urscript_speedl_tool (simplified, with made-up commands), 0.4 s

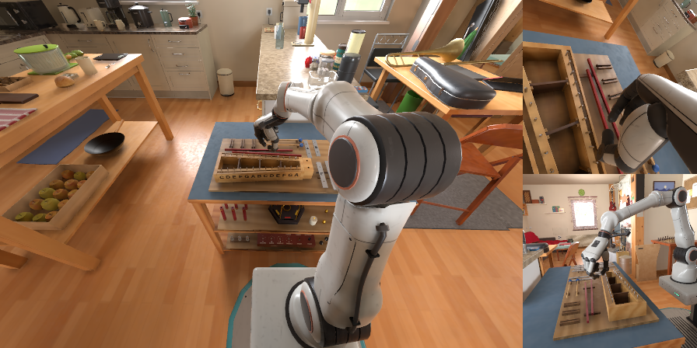R 28 516 629, 13 99 -4, -60 11 79, 7, tips 24 44 154, 26 83 156, 9 62 104, -14 57 93, -30 56 84. Base. Head 0 48. Camera 1349, 0 74 67, 100 0 0

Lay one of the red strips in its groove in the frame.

speedl(in_tool([0.000, 0.054, 0.008, 0.16, 0.15, 0.44]), a=5)
rq_move(255)
set_thumb([0.001, 0.010, -0.001])
set_index([-0.001, 0.002, 0.000])
set_middle([0.000, 0.000, 0.000])
set_ring([0.000, 0.001, -0.002])
set_little([-0.001, 0.000, -0.001])
set_base([0.000, 0.000, 0.000])
set_head([0.00, 0.00])
